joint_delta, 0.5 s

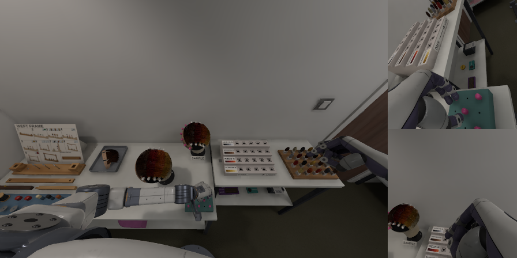R joints 76 102 -80 131 105 -23 24, 439 -284 522, 18 62 -76, 96 5 27, 0, tips 21 44 81, 18 48 125, 6 44 75, -10 40 66, -22 39 59. L joints 24 33 -77 100 10 -39 34, 384 20 86, 4 -4 -100, -68 73 -6, 23, tips 15 -28 125, 23 -66 125, 6 -66 125, -10 -40 67, -21 -39 59. Torso joints 892. Base. Head 13 44. Camera 130 19 857, 70 17 -70, 23 -97 0

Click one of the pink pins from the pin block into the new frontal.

R500500500500501500499500t500500500i500500500m500500500r500500500l500500500 L495488498470495514497499t500500500i500500500m500500500r500499500l501500500 B500500500
